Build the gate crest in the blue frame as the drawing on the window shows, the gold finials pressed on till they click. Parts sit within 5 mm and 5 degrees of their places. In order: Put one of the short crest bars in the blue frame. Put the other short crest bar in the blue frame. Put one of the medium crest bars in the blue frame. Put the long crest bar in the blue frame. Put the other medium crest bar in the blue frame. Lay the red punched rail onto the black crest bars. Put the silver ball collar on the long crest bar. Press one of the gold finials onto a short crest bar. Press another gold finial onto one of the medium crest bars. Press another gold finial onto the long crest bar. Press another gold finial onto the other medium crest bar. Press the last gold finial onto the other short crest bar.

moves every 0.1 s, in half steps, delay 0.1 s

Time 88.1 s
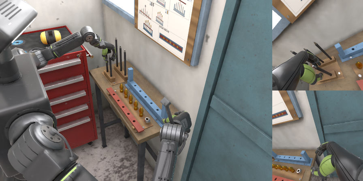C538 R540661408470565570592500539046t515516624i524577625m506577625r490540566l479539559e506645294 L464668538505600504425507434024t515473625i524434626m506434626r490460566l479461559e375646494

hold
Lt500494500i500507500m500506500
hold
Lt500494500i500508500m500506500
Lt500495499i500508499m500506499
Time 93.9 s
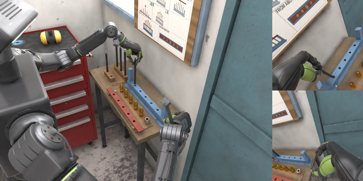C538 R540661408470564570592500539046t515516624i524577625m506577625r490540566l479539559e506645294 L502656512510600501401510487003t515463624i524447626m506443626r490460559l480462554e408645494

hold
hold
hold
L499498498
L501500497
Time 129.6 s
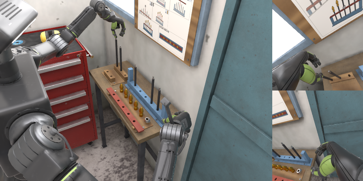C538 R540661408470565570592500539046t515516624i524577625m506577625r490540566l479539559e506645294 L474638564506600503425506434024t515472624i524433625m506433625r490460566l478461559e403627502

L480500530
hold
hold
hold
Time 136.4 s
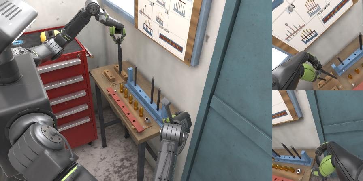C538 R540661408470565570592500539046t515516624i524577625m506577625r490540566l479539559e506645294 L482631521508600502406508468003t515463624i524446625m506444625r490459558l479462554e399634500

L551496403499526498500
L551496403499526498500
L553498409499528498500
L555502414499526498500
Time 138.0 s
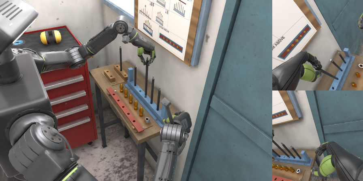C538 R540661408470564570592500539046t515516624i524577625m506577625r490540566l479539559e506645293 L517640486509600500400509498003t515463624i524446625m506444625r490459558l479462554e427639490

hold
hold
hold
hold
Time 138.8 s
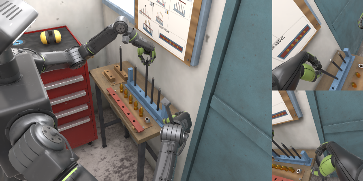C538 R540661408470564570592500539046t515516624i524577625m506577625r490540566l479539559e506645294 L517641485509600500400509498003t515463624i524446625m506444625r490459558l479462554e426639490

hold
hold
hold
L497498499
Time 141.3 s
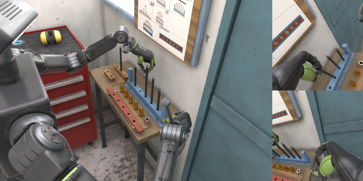C538 R540661408470564570592500539046t515516624i524577625m506577625r490540566l479539559e506645294 L517652486510600500400510498003t515463624i524446625m506444625r490459558l479462554e423645489

hold
Lt500497499i500501499m500502499
Lt500501500i500501500m500501500
L499498498t500502500i500498500m500498500
Lt500504500i500496500m500496500
L498496501t500509500i501489500m500490500r500500502l500500501
Lt500508500i500489500m500491500r500502503l500500502
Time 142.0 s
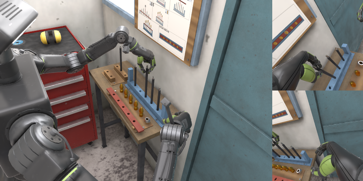C538 R540661408470564570592500539046t515516624i524577625m506577625r490540566l479539559e506645294 L517652486509600500400509498013t515468624i525441625m506439625r490459559l479462554e423645489

Lt500505500i499493500m500495500r500502503l500499504
Lr500502503
L497498499r500500502l500499503
Lr500500502l500500502
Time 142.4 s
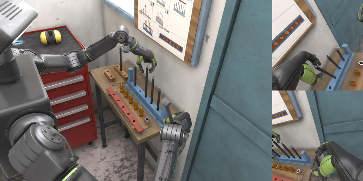C538 R540661408470564570592500539046t515516624i524577625m506577625r490540566l479539559e506645294 L517652486509600500400509498024t515473624i524434625m506434625r490461563l479461558e423645489

hold
Lr500500502
L497484499r500499501
L498458501r500499501
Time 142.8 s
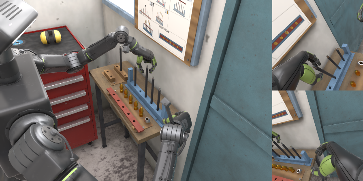C538 R540661408470564570592500539046t515516624i524577625m506577625r490540566l479539559e506645294 L517650486509600500400509498024t515473624i524434625m506434625r490461565l478461559e423645489

L497438503500498500500r500499501
L493428509500496500500
L481440527500488500500
L466466553500474500500
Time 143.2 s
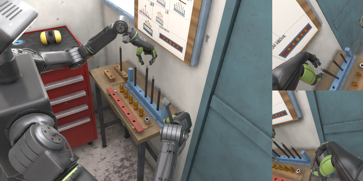C538 R540661408470564570592500539046t515516624i524577625m506577625r490540566l479539559e506645294 L514637490509600501401509491024t515473624i524434625m506434625r490460566l479461559e426638491

L456486572498466501500
L454492577499464503500
L454492577501464502500
L454492577500466500500
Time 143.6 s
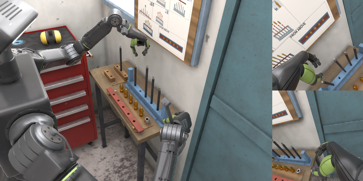C538 R540661408470564570592500539046t515516624i524577625m506577625r490540566l479539559e506645294 L505635508508600502407508464024t515473624i524434625m506434625r490460566l479461559e419636495

L454494577498466501500e468484518
L455494575499464503500
L455496575501464502500
L457500574501466502500
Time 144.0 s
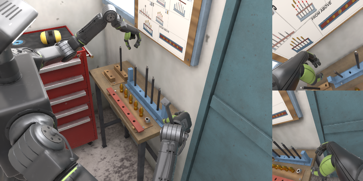C538 R540661408470564570592500539046t515516624i524577625m506577625r490540566l479539559e506645294 L495635525506600503420507441024t515473624i524434625m506434625r490460566l479461559e412633498

L456508577501474502500
L452514578500486500500
L451524581
L451530581502500499500
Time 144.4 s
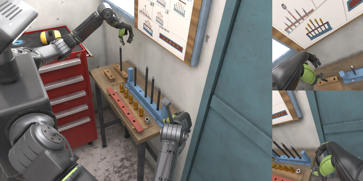C538 R540661408470564570592500539046t515516624i524577625m506577625r490540566l479539559e506645294 L486640543505600503426506434024t515473624i524434625m506434625r490460566l479461559e405633500

L455530575
L463524561
L476516540
L489506515
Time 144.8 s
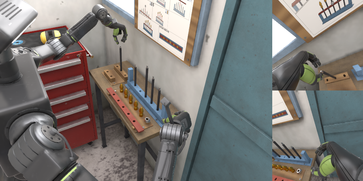C538 R540661408470565570592500539046t515516624i524577625m506577625r490540566l479539559e506645294 L479645555506600503425506434024t515473624i524434625m506434625r490460566l479461559e401633501

hold
hold
hold
hold
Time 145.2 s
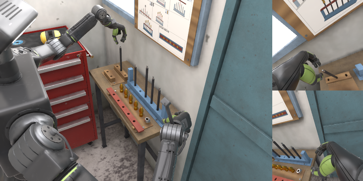C538 R540661408470565570592500539046t515516624i524577625m506577625r490540566l479539559e506645294 L479645555506600504425507434024t515473624i524434625m506434625r490460566l479461559e400633501

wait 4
L500496496
hold
hold
hold
L501516497501500502500
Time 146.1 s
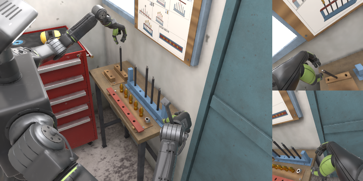C538 R540661408470565570592500539046t515516624i524577625m506577625r490540566l479539559e506645294 L479645554506600504425507434024t515473624i524434625m506434625r490460566l479461559e401633501

L503534497
L501544497
L499544498
L497542499
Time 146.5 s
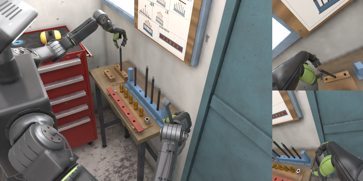C538 R540661408470565570592500539046t515516624i524577625m506577625r490540566l479539559e506645294 L480654554505600504425506434024t515473624i524434625m506434625r490460566l479461559e399637500

L497536497
L498520496
L499506498
hold
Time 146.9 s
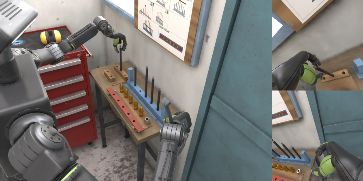C538 R540661408470565570592500539046t515516624i524577625m506577625r490540566l479539559e506645294 L479660554505600504425506434024t515473624i524434625m506434625r490460566l479461559e398639499

hold
Lt500496500i500503500m500504500
hold
Lt500496500m500504500
Lt500497500i500503500m500504500
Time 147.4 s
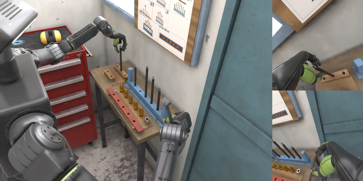C538 R540661408470565570592500539046t515516624i524577625m506577625r490540566l479539559e506645294 L479660555505600504425506434017t516469624i524437625m506438625r490460566l479461559e398639499

Lt499497500m500504500
Lt499497500i500503500m500504500
Lt500497500i500503500m500504500
Lt500496500i500503500m500504500
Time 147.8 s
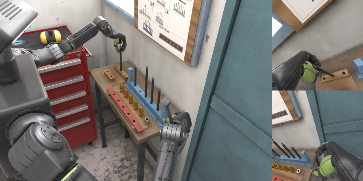C538 R540661408470565570592500539046t515516624i524577625m506577625r490540566l479539559e506645294 L479660554505600504425506434010t515466624i524440625m506442625r490460566l479461559e398639499

Li500503500m500505500
Lt500501500i500503500m501500500
Li500503501m500499500
Li500504501
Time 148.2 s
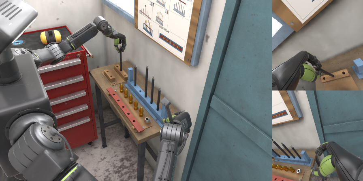C538 R540661408470565570592500539046t515516624i524577625m506577625r490540566l479539559e506645294 L479660554505600504425506434007t515466624i524443625m506444626r490460566l479461559e398639499

Li500505500
Lt500498499i500502499m500502499
Lt501493498i499502498m500504498r500500499l500500499
Lt501494499i499501499m500503499r500500497l501500497
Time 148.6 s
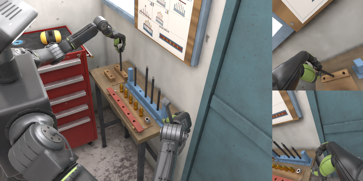C538 R540661408470565570592500539046t515516624i524577625m506577625r490540566l479539559e506645294 L479660555505600504425506434006t515466624i524446626m506444625r490460566l479461559e398639499

Lt501494499i499502499
Lt501494499i499503499m500503499r500500497l501499497
Lt501493498m500504498r500500497l501500498
Li499504499m500505498l500500498
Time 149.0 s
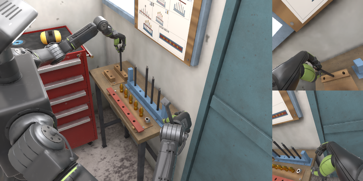C538 R540661408470565570592500539046t515516624i524577625m506577625r490540566l479539559e506645294 L479660554505600504425506434004t515464624i523446625m506444625r490460562l479461556e398639499

Lt500492498r500500497l500500498
Ll501501499
hold
hold
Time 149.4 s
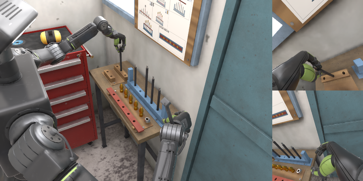C538 R540661408470565570592500539046t515516624i524577625m506577625r490540566l479539559e506645294 L479660555505600504425506434004t515464624i523446626m506444625r491460559l480462554e398639499

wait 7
L498492496
L498486496
L499476498
L499466498
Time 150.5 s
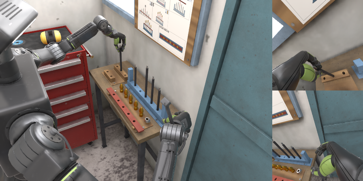C538 R540661408470565570592500539046t515516624i524577625m506577625r490540566l479539559e506645294 L480657554505600504425506434004t515464624i523446626m506444625r491460559l480462554e398638499

L499456492
L498448486
L496446476
L496450465
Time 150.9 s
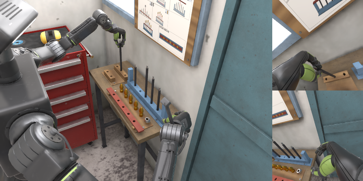C538 R540661408470565570592500539046t515516624i524577625m506577625r490540566l479539559e506645294 L479647551505600504425506434004t515464624i523446626m506444625r491460559l480462554e399635500

L496456448
L498464434500502500500
L500474422500508500500e486500502
L505482418498516501500
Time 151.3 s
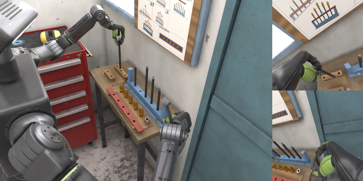C538 R540661408470565570592500539046t515516624i524577625m506577625r490540566l479539559e506645294 L479640539505600505424507436004t515464624i523446626m506444625r491460559l480462554e396635501

L510488416497526499500
L518492419499534498500
L522496424500538500500
L526496426499538498500
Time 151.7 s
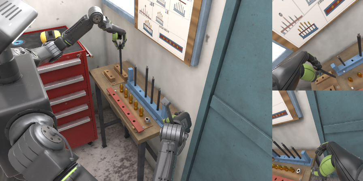C538 R540661408470565570592500539046t515516624i524577625m506577625r490540566l479539559e506645294 L483639519507600503410507458004t515464624i523446626m506444625r491460559l480462554e396636500

L529496429499536498500
L533498434499536498500
L536498440499536498500
L539502447499534498500
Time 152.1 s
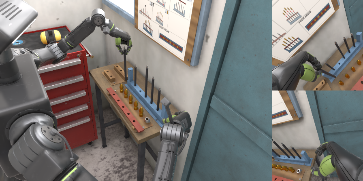C538 R540661408470565570592500539046t515516624i524577625m506577625r490540566l479539559e506645294 L490639507508600501402508481004t515464624i523446626m506444625r491460559l480462554e401638499

L544506456501524497500
L548510465501512497500
L546516476500504500500
L546520485
